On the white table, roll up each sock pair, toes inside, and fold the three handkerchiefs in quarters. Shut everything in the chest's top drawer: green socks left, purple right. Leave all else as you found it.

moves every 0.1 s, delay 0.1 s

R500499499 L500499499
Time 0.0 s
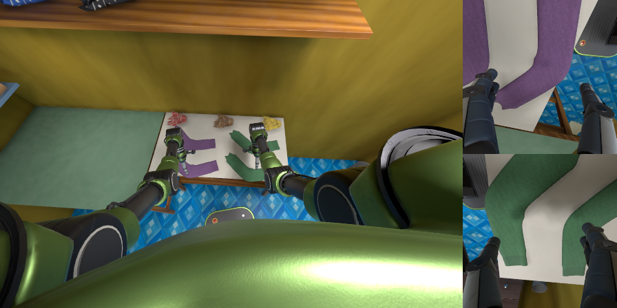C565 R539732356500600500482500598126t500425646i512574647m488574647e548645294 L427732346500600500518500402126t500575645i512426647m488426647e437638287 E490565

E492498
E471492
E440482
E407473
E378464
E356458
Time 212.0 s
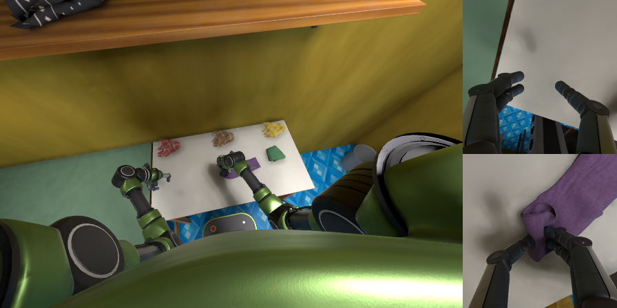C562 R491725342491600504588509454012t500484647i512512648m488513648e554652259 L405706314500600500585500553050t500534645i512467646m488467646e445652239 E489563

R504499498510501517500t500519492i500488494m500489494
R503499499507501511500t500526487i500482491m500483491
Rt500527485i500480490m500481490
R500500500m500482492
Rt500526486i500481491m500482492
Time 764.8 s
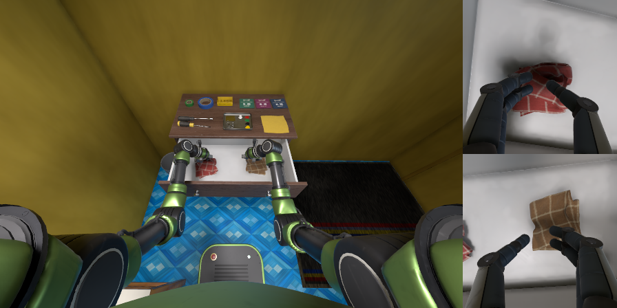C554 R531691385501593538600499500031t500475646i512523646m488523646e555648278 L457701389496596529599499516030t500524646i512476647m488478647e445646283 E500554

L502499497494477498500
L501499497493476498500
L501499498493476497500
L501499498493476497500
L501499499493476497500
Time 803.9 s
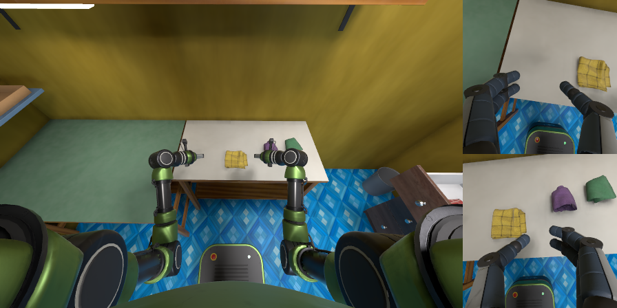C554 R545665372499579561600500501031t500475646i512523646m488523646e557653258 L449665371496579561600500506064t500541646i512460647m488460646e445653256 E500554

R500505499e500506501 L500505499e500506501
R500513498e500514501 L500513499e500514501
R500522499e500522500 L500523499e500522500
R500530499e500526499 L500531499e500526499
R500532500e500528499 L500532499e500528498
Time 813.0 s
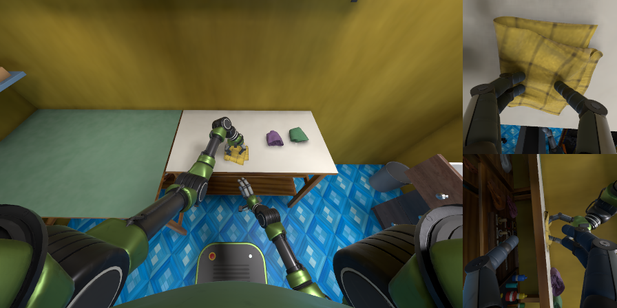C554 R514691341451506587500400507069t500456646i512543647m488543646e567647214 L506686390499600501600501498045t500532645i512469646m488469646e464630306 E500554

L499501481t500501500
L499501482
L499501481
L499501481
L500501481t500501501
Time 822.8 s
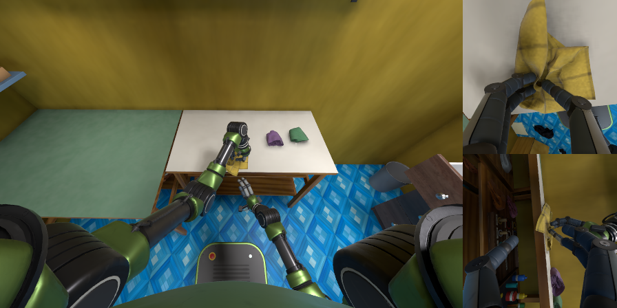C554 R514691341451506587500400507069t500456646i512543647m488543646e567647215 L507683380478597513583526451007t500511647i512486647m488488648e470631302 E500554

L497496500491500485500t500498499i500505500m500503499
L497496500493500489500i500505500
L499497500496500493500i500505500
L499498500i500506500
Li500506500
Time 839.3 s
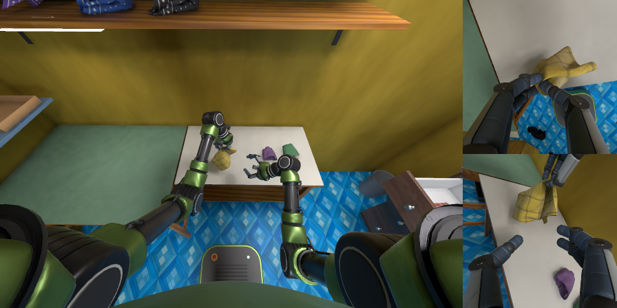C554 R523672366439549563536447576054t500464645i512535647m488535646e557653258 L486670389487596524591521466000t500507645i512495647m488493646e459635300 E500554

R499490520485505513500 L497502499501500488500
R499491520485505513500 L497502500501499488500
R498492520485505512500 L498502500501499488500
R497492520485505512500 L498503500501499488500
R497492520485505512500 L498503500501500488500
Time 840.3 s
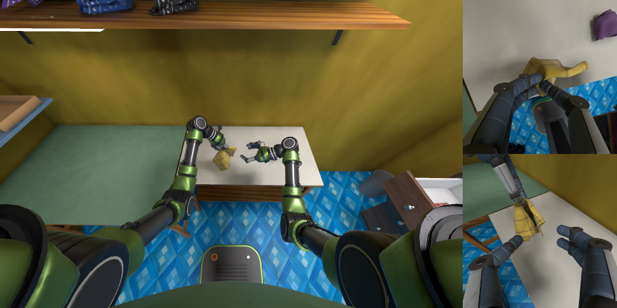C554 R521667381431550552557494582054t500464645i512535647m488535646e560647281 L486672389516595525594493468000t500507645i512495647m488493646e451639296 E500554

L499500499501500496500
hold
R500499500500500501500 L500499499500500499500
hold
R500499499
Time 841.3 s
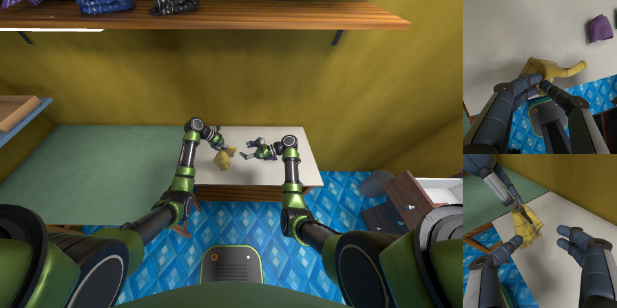C554 R520667383430550551559500581054t500464645i512535647m488535646e561646283 L486673389520595526594489467000t500507645i512495647m488493646e451639296 E500554

hold
R499499499
hold
hold
hold
hold
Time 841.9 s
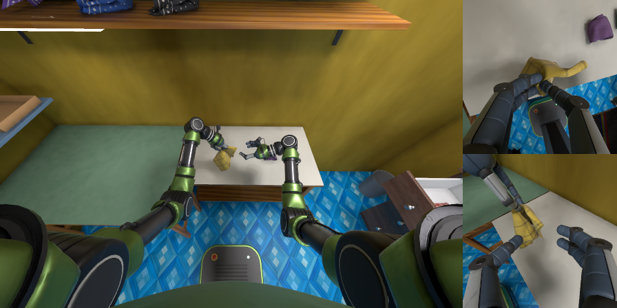C554 R520667383430550551559500581054t500464645i512535647m488535646e561646283 L486673389520595526594489467000t500507645i512495647m488493646e451639296 E500554

hold
R500501501501498500500t500503500i500497500m500497500
R499503503502496499500t500505500i500495500m500495500
R498506507504493498500t500502500i500498500m500498500
R496508509506490497500t500506499i500495499m500495499
R494510511507488496500t500502500i500499500m500499500
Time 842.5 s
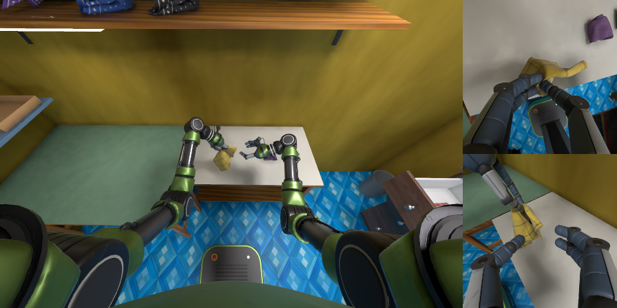C554 R519669385427549547552495585044t500469645i512530646m488530646e561644287 L486673389520595526594489467000t500507645i512495647m488493646e451639296 E500554

R492510511508487496500t500505499i500496499m500496499
R490511511508487495500t500499501i500500501m500500501
R489511510508487495500
R487511509505490496500
R485511508503494498500
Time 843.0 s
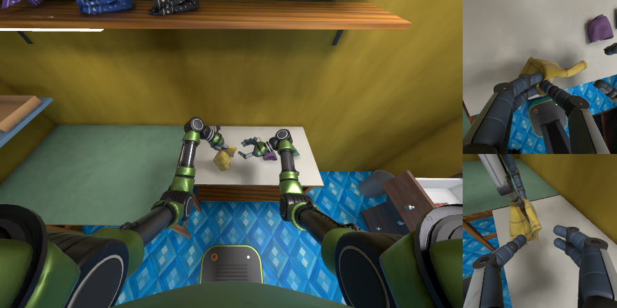C554 R516673389422549540537484592044t500469646i512530647m488530647e560639297 L486673389520595526594489467000t500507645i512495647m488493646e451639296 E500554

R482510507
R481510505
R480509505
R481508503
R484506502
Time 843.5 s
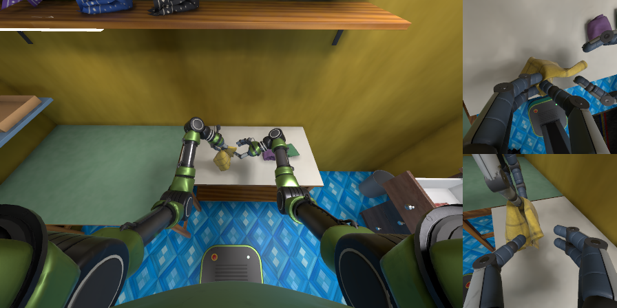C554 R508678392422549538535483592044t500469646i512530647m488530647e557636301 L486673389520595526594489467000t500507645i512495647m488493646e451639296 E500554

R488504501
hold
hold
hold
hold
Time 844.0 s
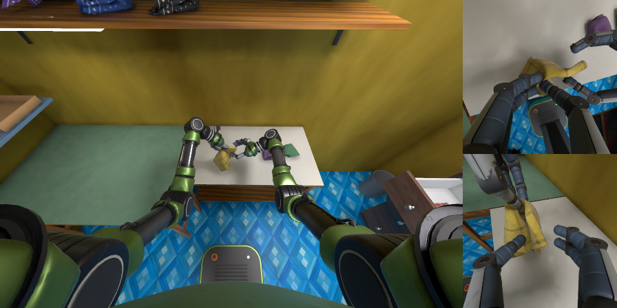C554 R505679393422549539535483592044t500469646i512530647m488530647e556636301 L486673389520595526594489467000t500507645i512495647m488493646e451639296 E500554

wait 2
Rt500506500i500494500m500494500
hold
Rt500506500i500494500m500494500
Rt500506500i500494500m500494500
Rt500506500i500494500m500494500
Rt500506500i500494500m500494500
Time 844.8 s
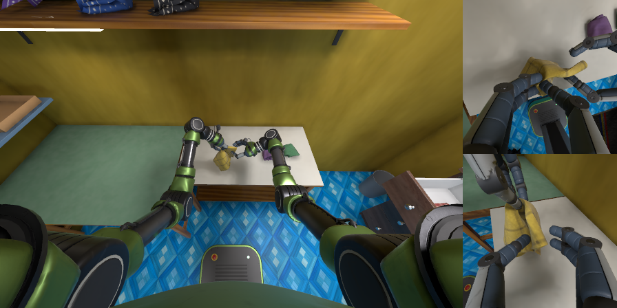C554 R505679393422549539535483592024t500479646i512520647m488520647e556636301 L486673389520595526594489467000t500507645i512495647m488493646e451639296 E500554

Rt500506500i500494500m500494500
Rt500506500i500494500m500494500
Rt500506500i500494500m500494500
Rt500506500i500494500m500494500
Rt500506500i500494500m500494500
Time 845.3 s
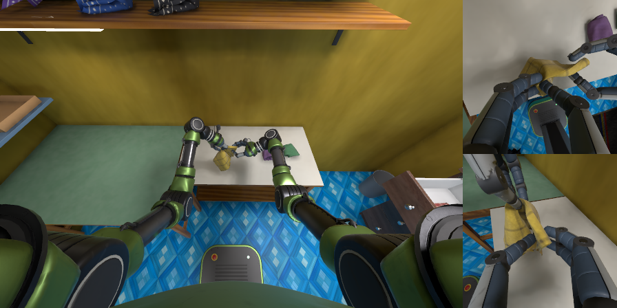C554 R505679393422549539535483592009t500487646i512513647m488513647e556636301 L486673389520595526594489467000t500507645i512495647m488493646e451639296 E500554

Rt500506499i500493499m500494499
Rt500506499i500493499m500494499
Rt500506500i500494500m500494500
Ri500494500
Rt500501499i500493499m500493499
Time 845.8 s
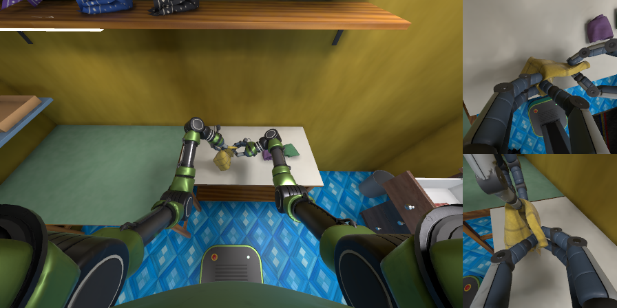C554 R505679393422549539535483592000t500491647i512507648m488508648e556636301 L486673389520595526594489467000t500507645i512495647m488493646e451639296 E500554

Rt500506498i500495498m500495498
Rt500511495i500492496m500492496
Rt500515494i500490495m500489495
Rt500515493i500489495m500489495
hold
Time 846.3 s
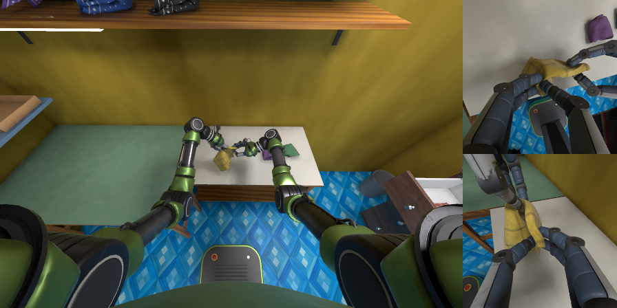C554 R505679393422549539535483592000t500493646i512505648m488505647e556636301 L486673389520595526594489467000t500507645i512495647m488493646e451639296 E500554

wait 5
R501499499
hold
hold
hold
hold
R500498498
hold
hold
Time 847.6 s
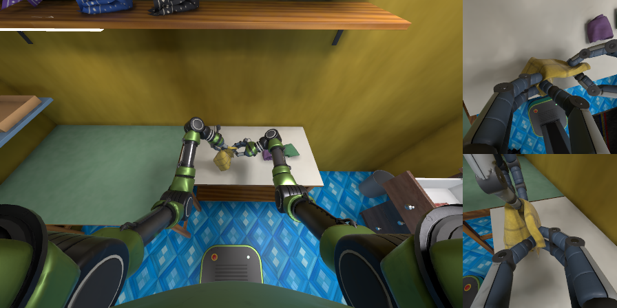C554 R506679393422549539535483592000t500493646i512505648m488505647e556636301 L486673389520595526594489467000t500507645i512495647m488493646e451639296 E500554

R501499499
hold
hold
hold
R499492496502501500500 L499492497501499500500
R499485494504502500500 L499485494502499501500
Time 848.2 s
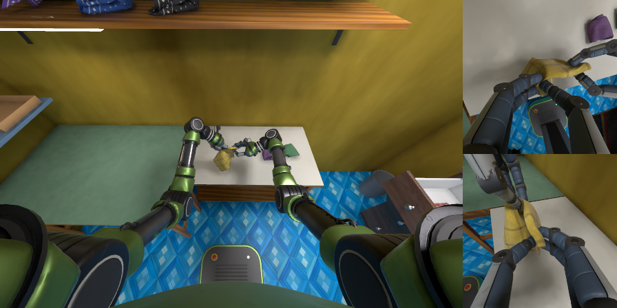C554 R506678392422549539535482592000t500493646i512505648m488505647e556636301 L486672389519594526594490468000t500507645i512495647m488493646e451639295 E500554

R498476491505503499500 L498476492503499501500
R498470490507503499500 L499470490503499502500
R498466489508503500500 L498467489503498502500
R498466489508503500500 L498465489503498502500
R498466489508504500500 L498465490504498502500
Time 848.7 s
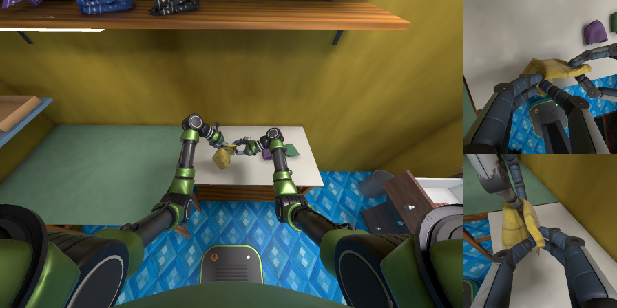C554 R505667390424546546539474589000t500493646i512505648m488505647e556642293 L485661386517594530595493469000t500507645i512495647m488493646e451640294 E500554

R497466490508504500500 L498466490504498502500
R498469490507503500500 L499469491
R498473491506502500500 L499474492503499501500
R499482494 L499482494502499501500
R499491496502501500500
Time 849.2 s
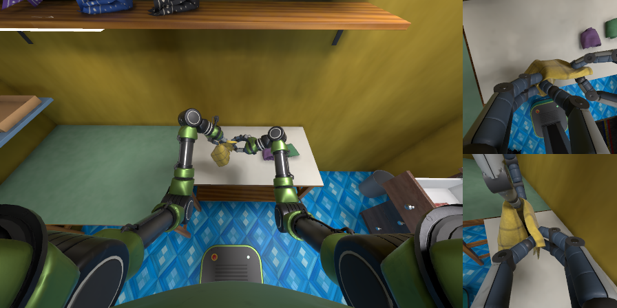C554 R505656387427542554542466584000t500493646i512505648m488505647e556645287 L485650383514593535596496471000t500507645i512495647m488493646e452640294 E500554

L500496498
hold
R500499499
hold
hold
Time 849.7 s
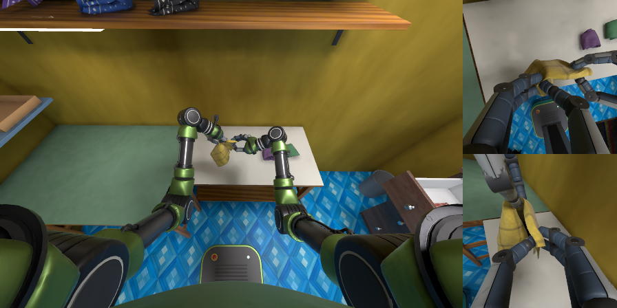C554 R505655386427541554543466584000t500493646i512505648m488505647e555645286 L485649383514593535596497471000t500507645i512495647m488493646e452640293 E500554

R501498499 L499495499t500492496i500507497m500506497
L496492499t500504499i500495500m500495500
R502495499501500500500 L490490498504502500500t500521501i500481501m500479501
R502493498 L484492498507504499500t500524501i500474501m500479501
R502490497502501500500 L476496496511506499500t500524500i500479500m500477500
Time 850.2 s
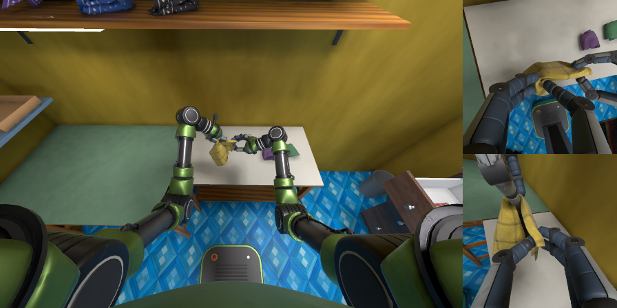C554 R505654386427541554543465584000t500493646i512505648m488505647e556645286 L482646383514591538595498470028t500524646i512481647m488478647e451641293 E500554

R502487496502501501500 L470499495513507499500t500513499i500484499m500487499
R502486495503501501500 L466502494514508499500
R502484495 L465503494515508499500t500502500
R501485495502501501500 L467504495515509499500m500499500
R501485495502501501500 L470505495516509499500
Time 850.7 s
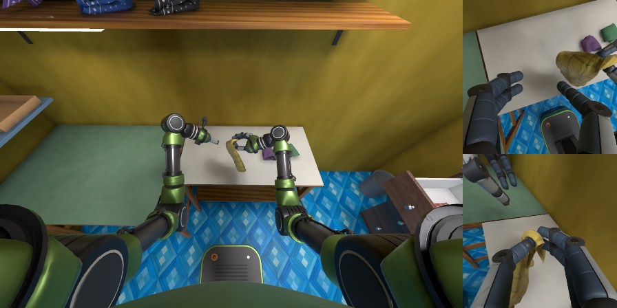C554 R506649385427539556544463582000t500493646i512505648m488505647e556645285 L470647382521582553591503460055t500537645i512465647m488465646e445645285 E500554

R500487495502501501500 L475506495515510497500
R500488495 L479508495514511496500
R500489495502500500500 L482510495512512495500
R500489495502500500500 L484514495512513494500
R500490495 L486518495511513494500
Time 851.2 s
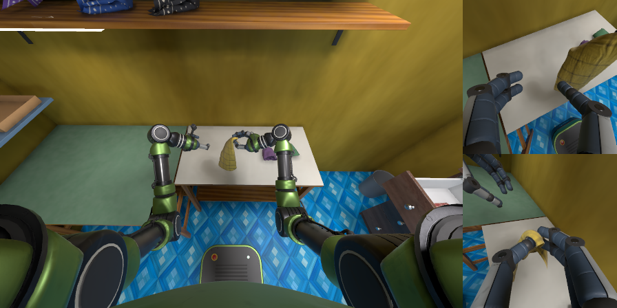C554 R506644384427537558545462581000t500493646i512505648m488505647e556646284 L461650381534570563584507447055t500537645i512465646m488465646e441648278 E500554

R500490495501501500500 L487522495512513494500
R500490495501501500500 L488525496512513494500
R500491495 L488528496512513494500
R500491495502501501500 L490531496511513494500
R499492495 L491533496511513494500
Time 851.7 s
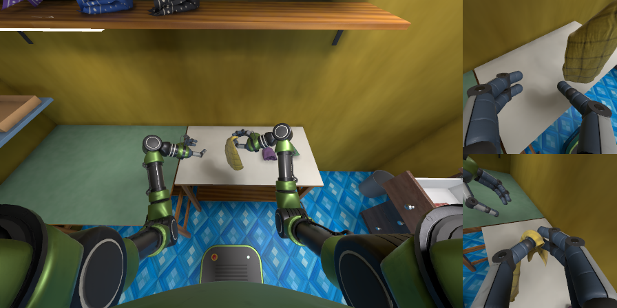C554 R506641382428536559546461580000t500493646i512505648m488505647e556646283 L457660379551556565574510433055t500537645i512465646m488465646e438649274 E500554

R499493495 L493534496511512494500
R499493495501500500500 L494534496510512495500
R499494495501500500500 L495534496510511495500
R499495496 L497532496509510495500
R499497496501500500500 L498527496507508496500
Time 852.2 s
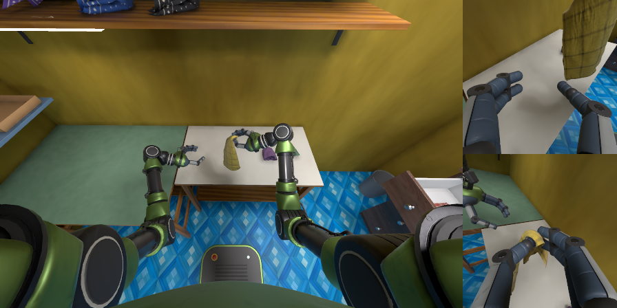C554 R505638381428535560546460579000t500493646i512505648m488505647e556647282 L455674378566541563563515424055t500537645i512465646m488465646e436648275 E500554

L499519497505506497500
R500498498 L500511498
hold
hold
hold
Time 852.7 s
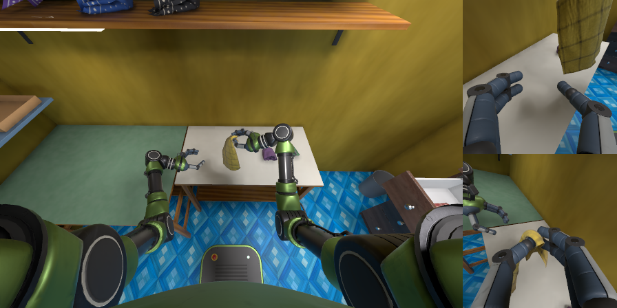C554 R505638380428535560546459579000t500493646i512505648m488505647e556647282 L454679378570537561559517421055t500537645i512465646m488465646e435648277 E500554

hold
hold
hold
R501499498
L501499499
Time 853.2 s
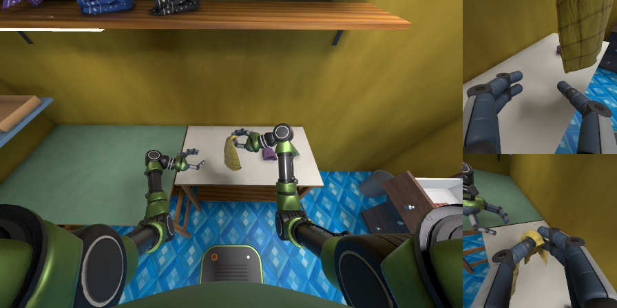C554 R505638380428535560546459579000t500493646i512505648m488505647e556647282 L455679378570537561559517421055t500537645i512465646m488465646e435648277 E500554

hold
hold
hold
hold
hold
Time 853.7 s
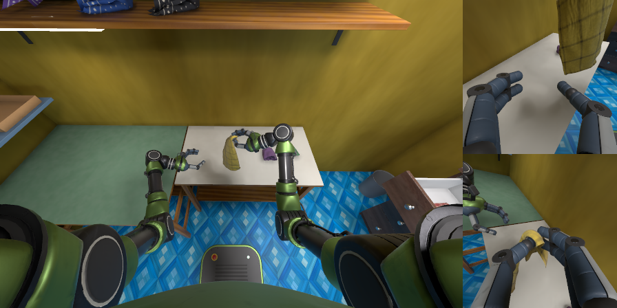C554 R505638380428535560546459579000t500493646i512505648m488505647e556647282 L455679378570537561559517421055t500537645i512465646m488465646e435648277 E500554

hold
hold
hold
hold
hold
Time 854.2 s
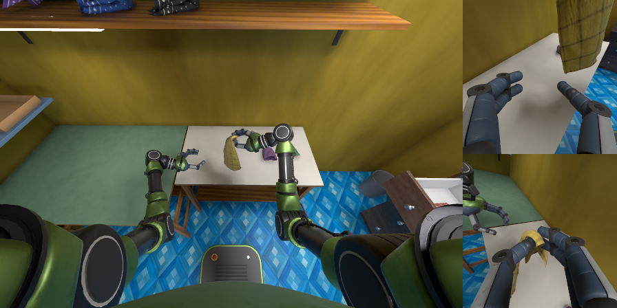C554 R505638380428535560546459579000t500493646i512505648m488505647e556647282 L455679378570537561559517421055t500537645i512465646m488465646e435648277 E500554

hold
hold
hold
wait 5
R500500499499502500500
R500500499497505500500
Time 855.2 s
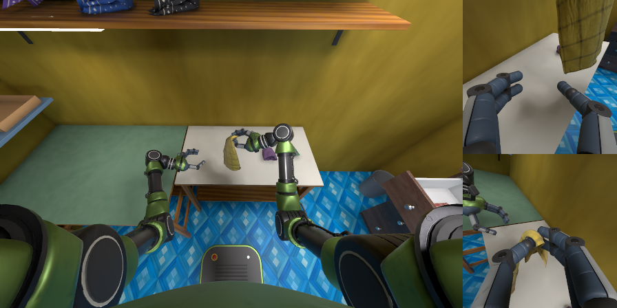C554 R505638380428535560546459579000t500493646i512505648m488505647e556647282 L455679378570537561559517421055t500537645i512465646m488465646e435648277 E500554

R500500498494508500500
R499500498492511500500
R498500498490513500500
R498500499489514500500
R498500499489515500500
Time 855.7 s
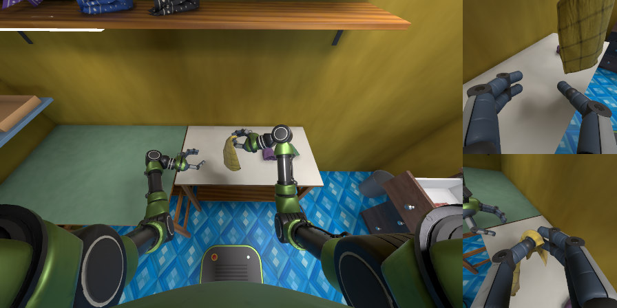C554 R505638380436541565556466576000t500493646i512505648m488505647e555648279 L455679378570537561559517421055t500537645i512465646m488465646e435648277 E500554

R498500499489515500500
R498500499488515500500
R499500499488515500500
R498500499488515500500
R498500500489515500500
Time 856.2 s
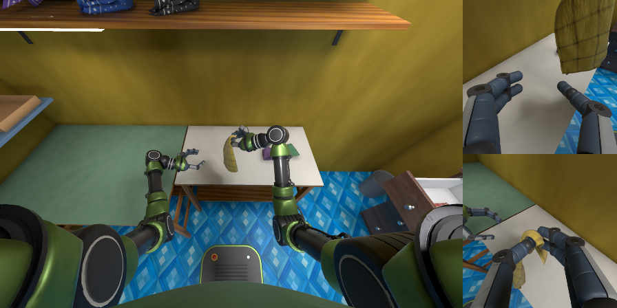C554 R504639381452553570572479566000t500493646i512505648m488505647e553648278 L455679378570537561559517421055t500537645i512465646m488465646e435648277 E500554

R498500500489515500500
R498501499489515500500
R499501499488515500500
R498500499488515500500
R498500500488515500500
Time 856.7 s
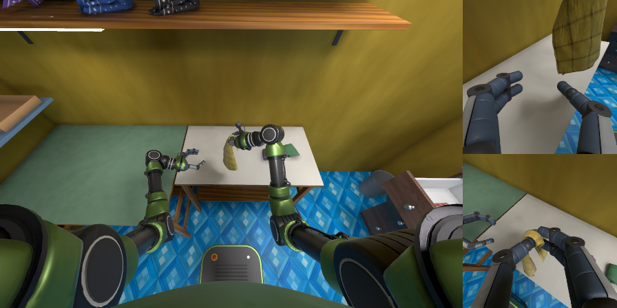C554 R504640381467565569585488552000t500493646i512505648m488505647e551647280 L455679378570537561559517421055t500537645i512465646m488465646e435648277 E500554

R498500500489515500500
R498500500489515500500
R499500500489515500500
R498500500488515500500
R498500500488515500500
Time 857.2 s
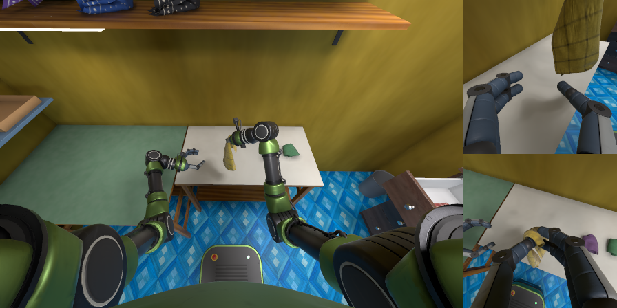C554 R503640381480575563593495536000t500493646i512505648m488505647e548646283 L455679378570537561559517421055t500537645i512465646m488465646e435648277 E500554

R498500500488515500500
R498501500488515500500
R499500500489515500500
R499500500490514500500
R499500500491511500500
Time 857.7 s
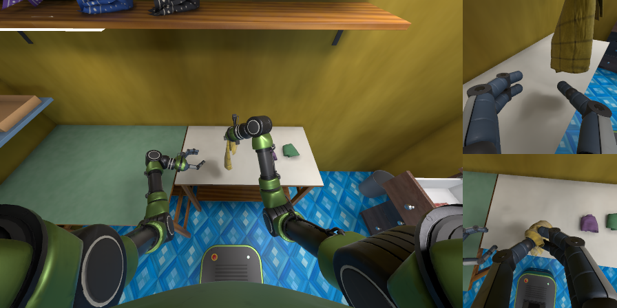C554 R503641381492584553599499516000t500493646i512505648m488505647e545643287 L455679378570537561559517421055t500537645i512465646m488465646e435648277 E500554

R500500500493508500500
R500500499496505500500
hold
hold
hold
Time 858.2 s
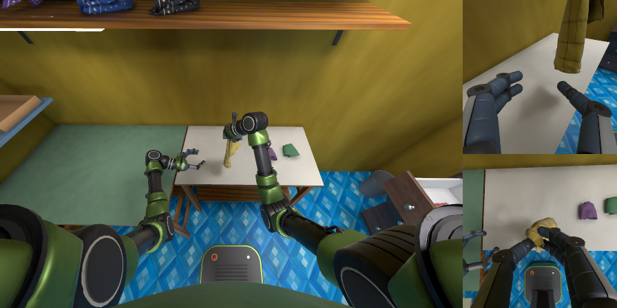C554 R503641381497588547600499507000t500493646i512505648m488505647e543642289 L455679378570537561559517421055t500537645i512465646m488465646e435648276 E500554

hold
hold
hold
hold
hold
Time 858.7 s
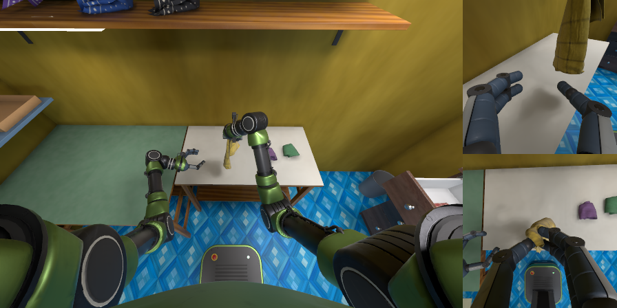C554 R502641382497588547600499507000t500493646i512505648m488505647e543642289 L455679378570537561559517421055t500537645i512465646m488465646e435648277 E500554

hold
hold
hold
hold
hold
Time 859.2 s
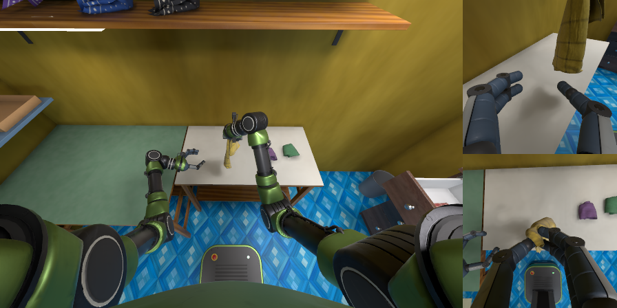C554 R502641382497588547600499507000t500493646i512505648m488505647e543642289 L455679378570537561559517421055t500537645i512465646m488465646e435648277 E500554

hold
hold
hold
hold
hold
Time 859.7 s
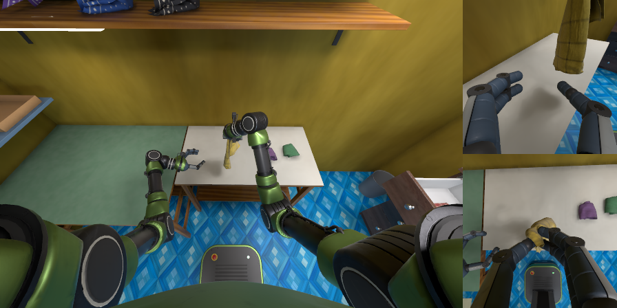C554 R502641381497588547600499507000t500493646i512505648m488505647e543642289 L455679378570537561559517421055t500537645i512465646m488465646e435648277 E500554

hold
hold
hold
hold
hold
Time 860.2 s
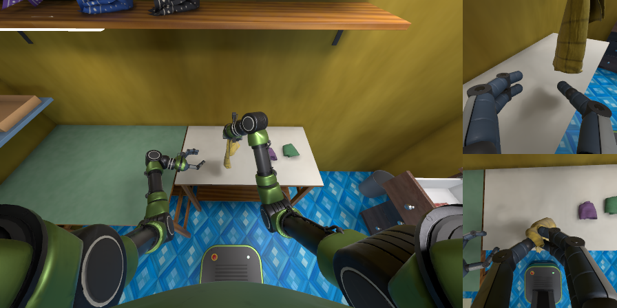C554 R502641382497588547600499507000t500493646i512505648m488505647e543642289 L455679378570537561559517421055t500537645i512465646m488465646e435648277 E500554

hold
hold
hold
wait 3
L503501496501499500500t500504500i500495500m500495500
L506502493501499499500t500512500i500487500m500487500
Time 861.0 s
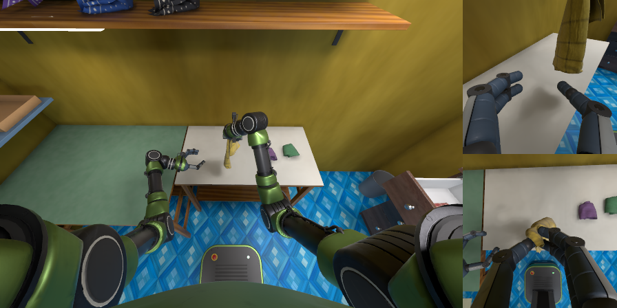C554 R502641381497588547600499507000t500493646i512505648m488505647e543642289 L455679378570537561560517421057t500538645i512464646m488464646e435648276 E500554

L510505488501498497500t500513500i500486500m500486500
L513506484501497495500
L517508482501496494500
L519509481501495494500t500502500
L521510481501495494500
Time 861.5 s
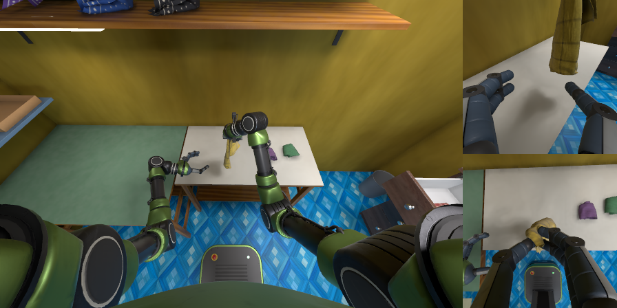C554 R502641382497588547600499507000t500493646i512505648m488505647e543642289 L460682372569532564564514424083t500550645i512451647m488450647e439651268 E500554

L522510483501495493500
L524511485501495493500
L525511489501495492500
L526512492500495493500
L526512495500496494500
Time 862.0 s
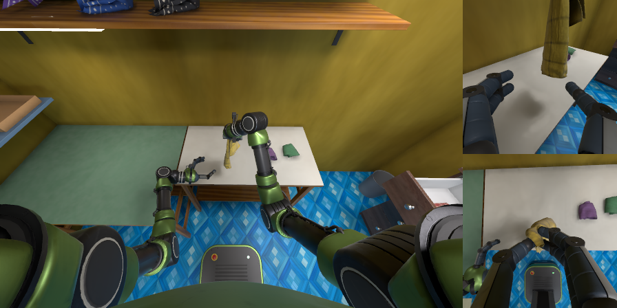C554 R502641382497588547600500507000t500493646i512505648m488505647e543642289 L469686367567525570570508429084t500551646i512450647m488450646e443653260 E500554

L527511496500496495500
L527511497500497495500
L527511497500497496500
L528510498501497496500
L528510498501497496500
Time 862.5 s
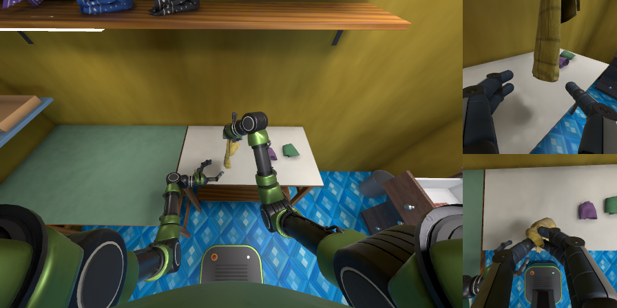C554 R502641382497588547600500507000t500493646i512505648m488505647e543642289 L481691367565520573574503433084t500551646i512450647m488450646e445653257 E500554

L528509499500497496500
L526508504500498497500
L523507510
L520505516
L516503519
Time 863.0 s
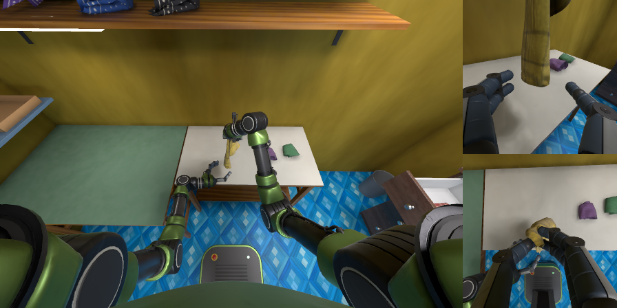C554 R502641382497588547600500507000t500493646i512505648m488505647e543642290 L490694370564517575576501435084t500551646i512450647m488450646e446653259 E500554

L512502517
L509501513
L505500507
hold
hold
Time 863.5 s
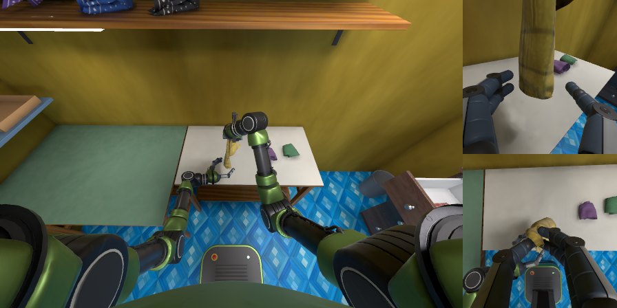C554 R502641382497588547600500507000t500493646i512505648m488505647e543642289 L493695375564517575576501435084t500551646i512450647m488450646e446652265 E500554

hold
Lt500496500i500504500m500504500
Lt500495500i500505500m500505500
L501500500t500495500i500505500m500505500
Lt500495500i500505500m500505500
Lt500495500i500505500m500505500
L500499499t500495500i500505500m500505500
